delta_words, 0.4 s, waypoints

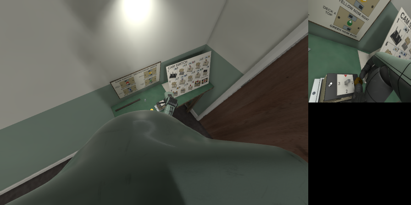R 115 894 468, 1 100 3, 8 -3 100, 7, tips 23 37 128, 24 75 130, 8 52 86, -13 49 76. Camera 965, 0 89 45, 100 0 0

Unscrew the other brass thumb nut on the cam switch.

R left 1 down 2 away 1 ccw 26 close 7t500510496i502488495m500500493r500501495
